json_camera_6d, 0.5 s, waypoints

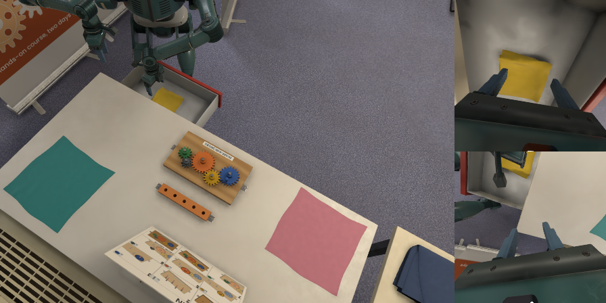R -526 -411 1237, -5 52 85, 5 85 -52, 50. L -359 -327 1463, -7 43 90, 49 -77 41, 89. Base. Camera 1955, 6 -43 -90
{"right": {"position": [-0.526, -0.411, 1.237], "rotation": [0.998, -0.019, 0.068, 0.052, 0.855, -0.516], "gripper": 0.050}, "left": {"position": [-0.359, -0.327, 1.463], "rotation": [-0.866, -0.473, 0.159, 0.494, -0.769, 0.406], "gripper": 0.089}, "base": [0.000, 0.000, 0.000]}

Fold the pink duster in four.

{"right": {"position": [-0.525, -0.411, 1.238], "rotation": [0.998, -0.015, 0.062, 0.045, 0.854, -0.518], "gripper": 0.050}, "left": {"position": [-0.323, -0.369, 1.374], "rotation": [-0.917, -0.383, 0.109, 0.390, -0.811, 0.437], "gripper": 0.076}, "base": [0.000, 0.000, 0.000]}
